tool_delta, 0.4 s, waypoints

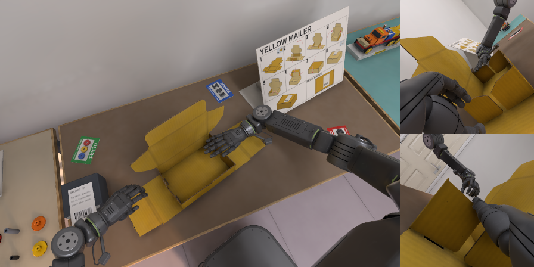R 60 776 316, -50 78 -38, -70 -62 -36, 22, tips 40 89 63, 22 117 85, 3 129 85, -14 122 82, -34 103 72. L -206 696 131, 31 88 36, -59 48 -65, 36, tips 16 -22 103, 17 -70 106, 3 -71 105, -10 -71 102, -23 -73 91. Base. Camera 793, -2 89 46, 100 3 0

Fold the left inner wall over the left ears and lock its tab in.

R501496506501502502502t501499501i501503496r500500500l498495506 L490569530496501500513t496513501i500500500m500500500r500500500l500500500 B500500500
